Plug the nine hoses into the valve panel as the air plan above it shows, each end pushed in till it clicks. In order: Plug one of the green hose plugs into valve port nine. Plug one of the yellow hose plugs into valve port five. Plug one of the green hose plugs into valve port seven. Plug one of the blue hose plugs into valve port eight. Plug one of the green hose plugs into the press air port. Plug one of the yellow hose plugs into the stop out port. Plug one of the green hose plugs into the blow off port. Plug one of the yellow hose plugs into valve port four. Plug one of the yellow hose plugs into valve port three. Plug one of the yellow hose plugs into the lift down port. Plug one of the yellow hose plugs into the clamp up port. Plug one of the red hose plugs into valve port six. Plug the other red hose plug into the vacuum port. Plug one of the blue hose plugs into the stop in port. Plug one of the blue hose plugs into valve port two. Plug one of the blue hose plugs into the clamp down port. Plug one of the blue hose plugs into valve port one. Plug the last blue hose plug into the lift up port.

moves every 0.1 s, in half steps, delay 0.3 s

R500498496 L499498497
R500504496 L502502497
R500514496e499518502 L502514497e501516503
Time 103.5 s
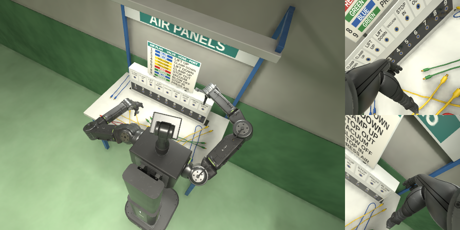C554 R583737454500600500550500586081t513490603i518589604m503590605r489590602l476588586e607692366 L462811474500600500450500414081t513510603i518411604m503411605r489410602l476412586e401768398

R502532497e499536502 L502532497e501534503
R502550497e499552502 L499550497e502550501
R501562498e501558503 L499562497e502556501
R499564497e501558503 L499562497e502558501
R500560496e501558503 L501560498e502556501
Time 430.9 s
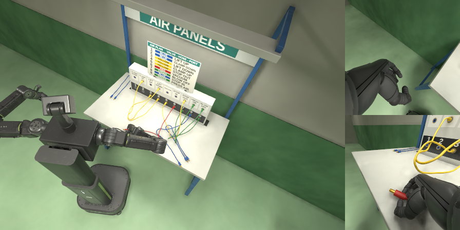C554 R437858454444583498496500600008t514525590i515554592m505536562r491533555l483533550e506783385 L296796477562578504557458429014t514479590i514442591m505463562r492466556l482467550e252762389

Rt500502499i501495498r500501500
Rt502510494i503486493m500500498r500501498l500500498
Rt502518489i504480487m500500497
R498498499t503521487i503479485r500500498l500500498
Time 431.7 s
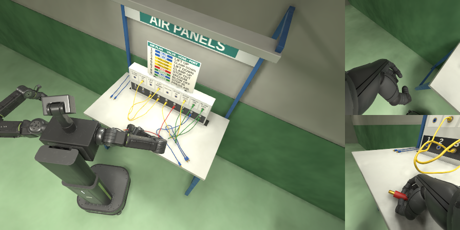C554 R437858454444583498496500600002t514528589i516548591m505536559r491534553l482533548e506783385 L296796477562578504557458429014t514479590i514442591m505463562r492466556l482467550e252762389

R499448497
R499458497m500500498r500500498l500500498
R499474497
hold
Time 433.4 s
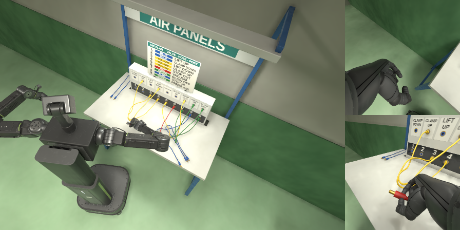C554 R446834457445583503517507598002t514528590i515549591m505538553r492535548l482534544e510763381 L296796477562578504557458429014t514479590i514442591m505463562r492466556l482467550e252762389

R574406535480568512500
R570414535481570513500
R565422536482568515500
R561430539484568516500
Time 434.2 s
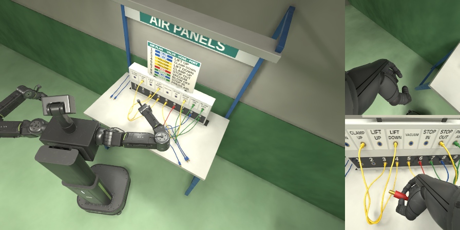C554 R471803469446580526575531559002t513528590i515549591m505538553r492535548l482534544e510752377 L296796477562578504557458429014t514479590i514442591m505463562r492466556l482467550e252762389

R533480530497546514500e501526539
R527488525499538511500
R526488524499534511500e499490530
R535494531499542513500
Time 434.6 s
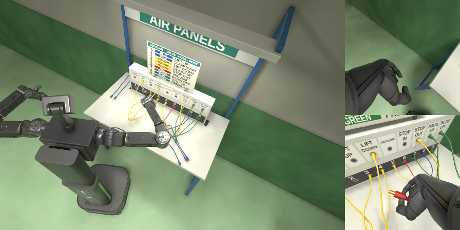C554 R481794478451576542587545520002t513528590i515549591m505538553r492535548l482534544e510761385 L296796477562578504557458429014t514479590i514442591m505463562r492466556l482467550e252762389

R547498543499554518500e497482542
R561514555503562520500e494474547 Le498500503
R569530564503562520500e491484552
R576550568505552516500e492496555
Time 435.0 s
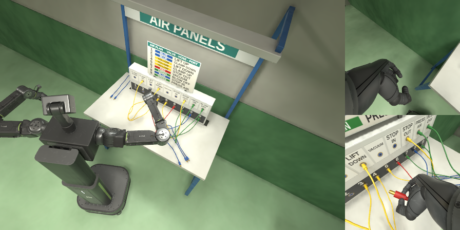C554 R486792483456573552586552500002t513528590i515549591m505538553r492535548l482534544e510760390 L296796477562578504557458429014t514479590i514442591m505463562r492466556l482467550e252762389

R578566569505542512500e488508558
R570564567503528506500
R561552564
R548532561503506499500
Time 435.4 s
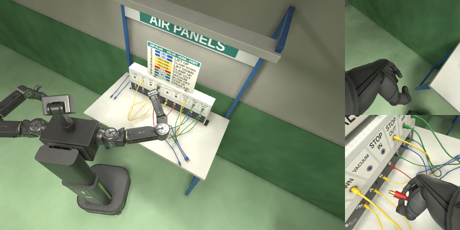C554 R497796494467568565574562472002t513528590i515549591m505538553r492535548l482534544e509758398 L296796477562578504557458429014t514479590i514442591m505463562r492466556l482467550e252762389

R538518558
R527510550
R519506536
R511502522
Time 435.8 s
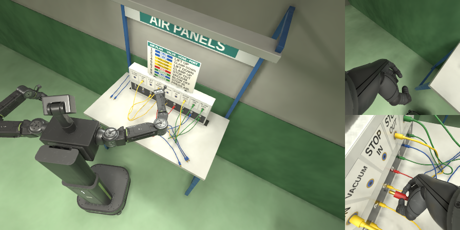C554 R509805506473567570568564464002t513528590i515549591m505538553r492535548l482534544e506760408 L296796477562578504557458429014t514479590i514442591m505463562r492466556l482467550e252762389

hold
hold
hold
hold
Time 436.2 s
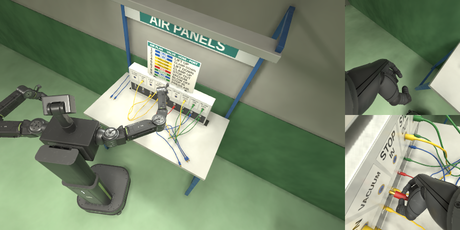C554 R513807513474566570568564464002t513528590i515549591m505538553r492535548l482534544e503761415 L296796477562578504557458429014t514479590i514442591m505463562r492466556l482467550e252762389

R500500500
R500502504
R500504509
R501504510
R503504511
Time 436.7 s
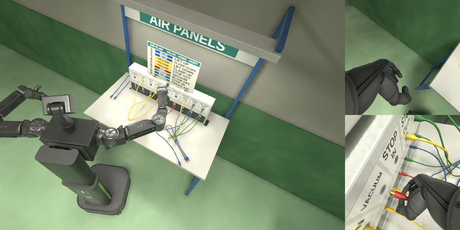C554 R513807514474566570568564465002t513528590i515549591m505538553r492535548l482534544e503761416 L296796477562578504557458429014t514479590i514442591m505463562r492466556l482467550e252762389

R503502511
R503502511
R506500510
R506500510
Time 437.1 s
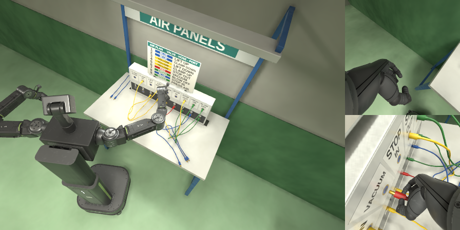C554 R513808516474566570568564465002t513528590i515549591m505538553r492535548l482534544e502761418 L296796477562578504557458429014t514479590i514442591m505463562r492466556l482467550e252762389

R506498510
R499498497
hold
Rt506520487r500501499l500501499
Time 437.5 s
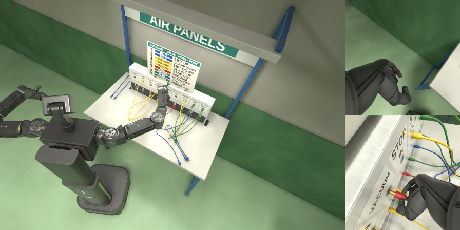C554 R514808518474566570568564465002t512529590i515549591m505538553r492535548l482534544e500762420 L296796477562578504557458429014t514479590i514442591m505463562r492466556l482467550e252762389

hold
hold
hold
hold
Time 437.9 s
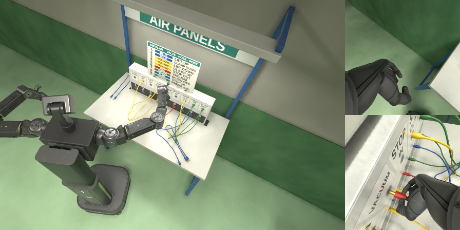C554 R514808518474566570568564465002t513528590i515549591m505538553r492535547l482535543e500762420 L296796477562578504557458429014t514479590i514442591m505463562r492466556l482467550e252762389

hold
R498498495
R498498492
R499496493
R503494495
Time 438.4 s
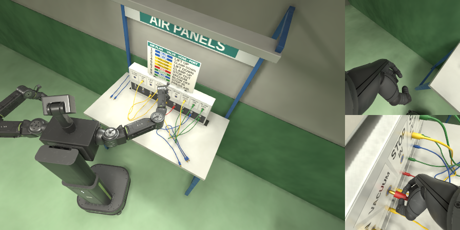C554 R514808518474566570568564465002t514528590i515549591m505538553r492535547l482535543e501762420 L296796477562578504557458429014t514479590i514442591m505463562r492466556l482467550e252762389

R503494499
R503496502
R503498506
R505498507
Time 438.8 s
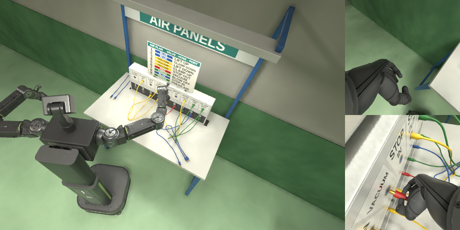C554 R514808517474566570568564465002t514528590i515549591m505538553r492535547l482535543e501762419 L296796477562578504557458429014t514479590i514442591m505463562r492466556l482467550e252762389

R504498505
hold
hold
hold
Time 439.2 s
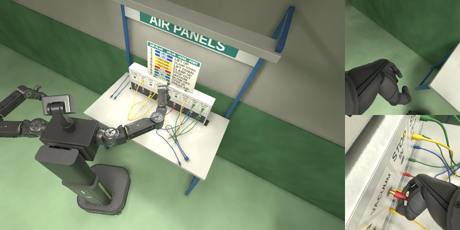C554 R514808518474566570568564465002t514528590i515549591m505538553r492535547l482535543e500762420 L296796477562578504557458429014t514479590i514442591m505463562r492466556l482467550e252762389

R502498501
R503494504
R506490506
R507488508
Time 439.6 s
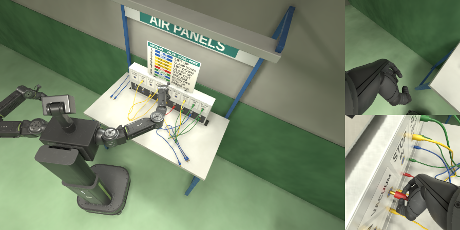C554 R515808518474566570568564465002t513528590i515549591m505538553r492535547l482535543e500762421 L296796477562578504557458429014t514479590i514442591m505463562r492466556l482467550e252762389

R507488508
R506488510
R506492510t505521486i505478484r499501500
hold
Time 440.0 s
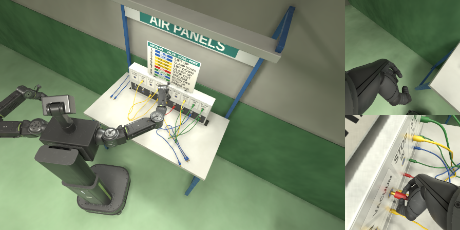C554 R515807518474566570568564464002t513529590i515549591m505538553r492535547l482535543e500761421 L296796477562578504557458429014t514479590i514442591m505463562r492466556l482467550e252762389

R504494509
hold
R502500501500500500500
hold
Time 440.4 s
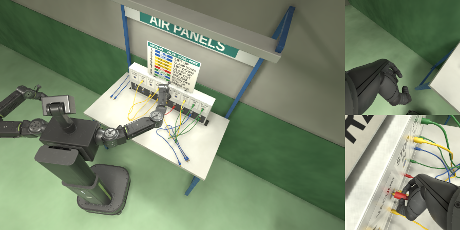C554 R516806519474567570568564464002t512529590i515549592m505538553r491536547l482535543e499761422 L296796477562578504557458429014t514479590i514442591m505463562r492466556l482467550e252762389

hold
hold
hold
hold
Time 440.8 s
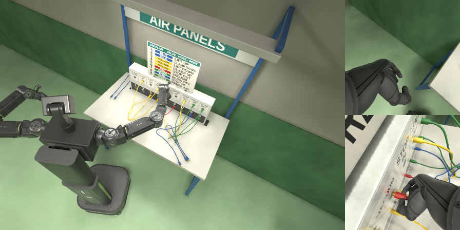C554 R516806519474567570568564464002t512529590i515549592m505538553r491536547l481535543e499761422 L296796477562578504557458429014t514479590i514442591m505463562r492466556l482467550e252762389

Rt505520487i505478485
R499498502t505518489i505480487
R497496505t504517490i504481488
Rt504516491i504482489
R499494506t504515492i504483490
R501494510
R503496511t504514493i503484491
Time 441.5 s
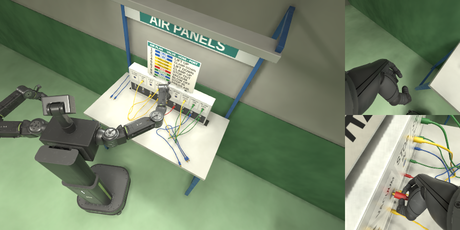C554 R516806519474567570568564464002t512529590i515549592m505538553r491536547l481535543e499761422 L296796477562578504557458429014t514479590i514442591m505463562r492466556l482467550e252762389

hold
hold
hold
R500498504
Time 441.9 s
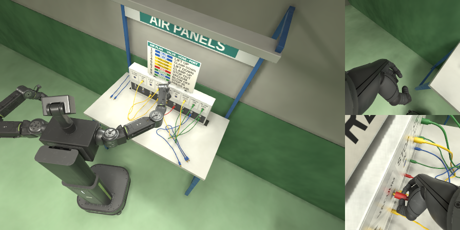C554 R516806519474567570568564463002t512528590i515549592m505538553r491536547l481535543e499761423 L296796477562578504557458429014t514479590i514442591m505463562r492466556l482467550e252762389

R499500502t504510496i502488494m500500502r500500501l500500501
R497500496t503503499i500497497m500500505r500499503l501499502
R493502492t503497500i499504499m500501506r501497506l501498506
R488502484t503496501i500505500m500499507r500499505l500499504
R488502480i499504500m500498504r500500503
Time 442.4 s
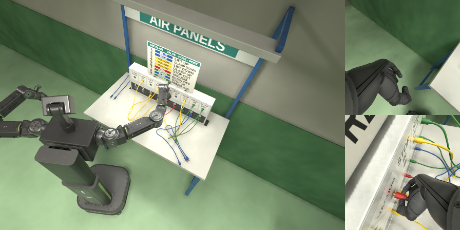C554 R516806519475567570568564464003t512528590i515549592m505537554r491536547l481535543e499761423 L296796477562578504557458429014t514479590i514442591m505463562r492466556l482467550e252762389

R490500481m500499503r500500502l500500501
Rr500499503l500500501
Rr500500502
Rt499503500i500497500l501499502
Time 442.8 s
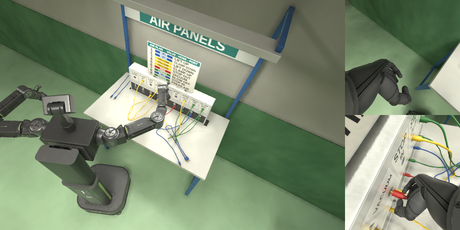C554 R514807518474567570568564464008t515524591i515554592m505536561r491534553l481534548e500761420 L296796477562578504557458429014t514479590i514442591m505463562r492466556l482467550e252762389

Rt500505500i501495500
hold
Ri501495500
Rt500497499i500495500
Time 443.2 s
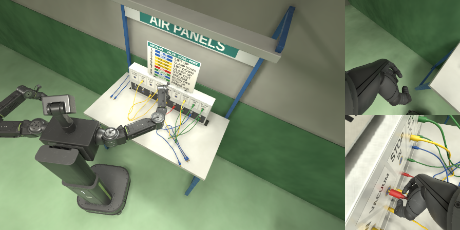C554 R514807517474567570568564464007t515525591i515554592m505536562r492534555l482533549e501761419 L296796477562578504557458429014t514479590i514442591m505463562r492466556l482467550e252762389

Ri500497500
Rt501504497i501495497m500500499l500500499
Rt501509496i502492495m500500497r500500497l500500498
hold
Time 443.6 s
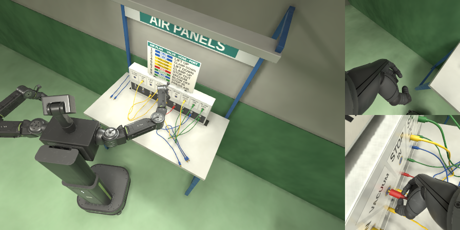C554 R514807517474567570568564464003t515526591i515548592m505536562r492534555l482533550e501761419 L296796477562578504557458429014t514479590i514442591m505463562r492466556l482467550e252762389

Rt501508497m500500497l501500498
Rt501510496i501490495m500500497r500500498l501501498
R503496504t501512494i501489493r500500498
R504496509t502514493i503487492m500500497r500500498l500500498
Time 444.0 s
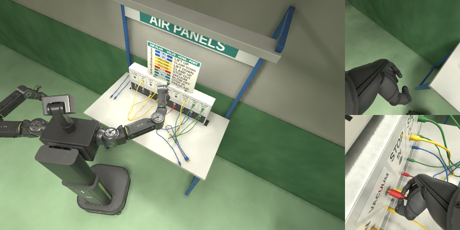C554 R514807517474567570568564464002t515528590i516547591m505536559r492534553l482533548e501761419 L296796477562578504557458429014t514479590i514442591m505463562r492466556l482467550e252762389

R507496513t503515492i503486491r500500498l500500498
R508496518t503516491i503485490m500500498r500500498
R512496520t503516491i503484490m500500498r500501498l500500498
R512496523r500501498l500501498
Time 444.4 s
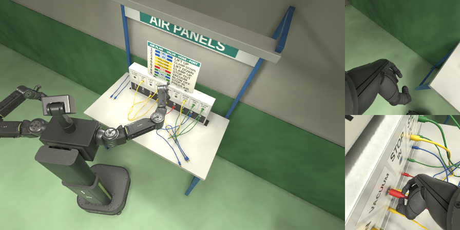C554 R514807517474567570568564464000t514530589i516546591m506537556r492534551l482533546e501761420 L296796477562578504557458429014t514479590i514442591m505463562r492466556l482467550e252762389

R512498523t504516491m500501498
hold
hold
Ri504483489r500501499l500501500
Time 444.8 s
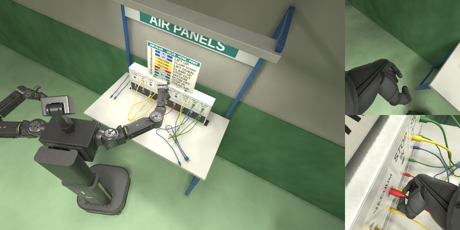C554 R514807518474567569568564463000t513532589i516545591m506537554r492535548l482534543e499762422 L295796476562578504557458429014t514479590i514442591m505463562r492466556l482467550e252762389

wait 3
R508494507t503514491i503485490 L519504511502504501500
R505492498t502506496i501493495m500499503r500499502l500500501 L539510517503510502500
R506490494t501495501i499506500m500498506r500497504l501498504 L571518528507520504500
R509486491t501489501i499512500m500499505r500498507 L598524534509528505500
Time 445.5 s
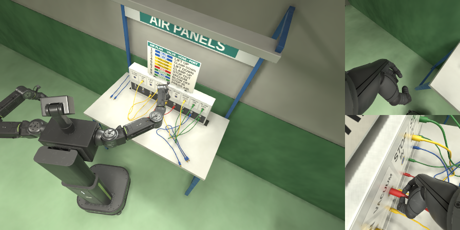C554 R514807518475567570568564463000t513533589i516545591m506538553r492536547l482535543e499762423 L295796476562578504557458429014t514479590i514442591m505463562r492466556l482467550e252762389

R514480483502498501500t501488501i499512500m500500505r500499506l500499503 L619526537513536505500
R512476470t500491501i499510500m500501505 L631528537515540506500
R501474450t500497500i500503500l500500501 L637528533518542505500
R486476430i500499500l500500501 L640526528519544504500
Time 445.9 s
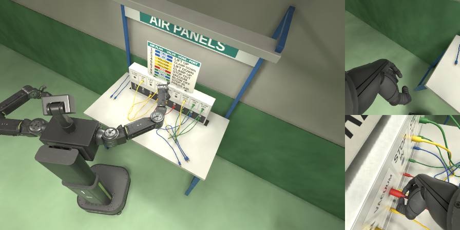C554 R515805518475567570568564464003t514528590i515552591m506536558r492534552l482534546e500761421 L305799481561579500551461423014t514479590i514442591m505463562r492466556l482467550e252760396

R472480415500496500500t500501500l500500501 L644524526520546502500e543488620
R461484409500490500500l500500501 L643524523521548500500e551488618
R456488415497478496500l501499502 L640522521522548498500e560494614
R453490425497466494500 L628520517520546497500e562498601
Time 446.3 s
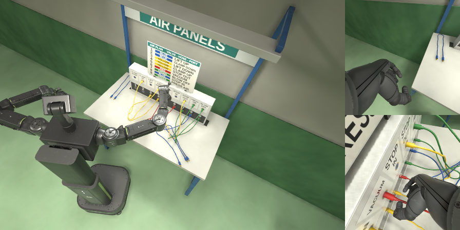C554 R516802513474566570568564465016t514520590i514560591m506537562r492534555l482534548e504760413 L324803486558581494534469411014t514479590i514442591m505463562r492466556l482467550e255757415

R452490430496452491500 L603516512515538497500e551504577
R452490430495442488500e510492432 L574510507513526498500e541502553
R451490420496436486500 L540504502508514498500
R450490413496432486500
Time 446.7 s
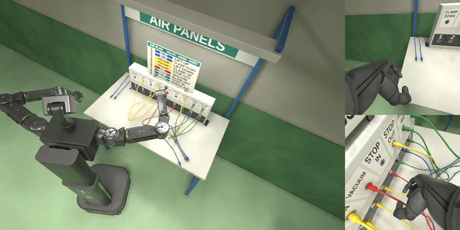C554 R509800497469567567573562471014t514521591i514558591m506537563r492534556l482533550e509759399 L351808491554583486505481402014t514479590i514442591m505463562r492466556l482467550e264756434

R450492405498432487500 L504500497
R449492407501432487500
R447490411503432486500
R443490418503432486500
